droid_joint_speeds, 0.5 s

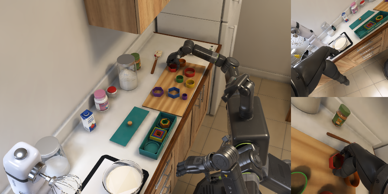R joints -23 81 53 90 70 -77 19, 418 -643 41, 0 0 -100, 88 -47 0, 34, tips 15 12 124, 15 80 126, 6 43 70, -10 40 62, -21 40 57. L joints 141 79 -67 107 112 -112 20, 301 372 284, 0 0 -100, -94 34 0, 96, tips 15 12 123, 21 -106 124, 4 -106 125, -13 -107 122, -28 -104 102. Torso joints 201. Base. Camera 372 1023 1331, 11 -72 -69, -99 -10 -6

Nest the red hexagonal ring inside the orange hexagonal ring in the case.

[0.13, 0.14, 0.09, 0.00, 0.12, -0.24, -0.03, 0.79, 0.000, 0.000, 0.000, 0.000, -0.002, 0.000, 0.000, 0.000, -0.008, 0.000, 0.001, -0.006, -0.002, 0.002, -0.007, 0.00, 0.00, 0.00, 0.00, 0.00, 0.00, 0.00, 0.00, 0.000, 0.000, 0.000, 0.000, 0.000, 0.000, 0.000, 0.000, 0.000, 0.000, 0.000, 0.000, 0.000, 0.000, 0.000, 0.000, 0.000, 0.000, 0.000]
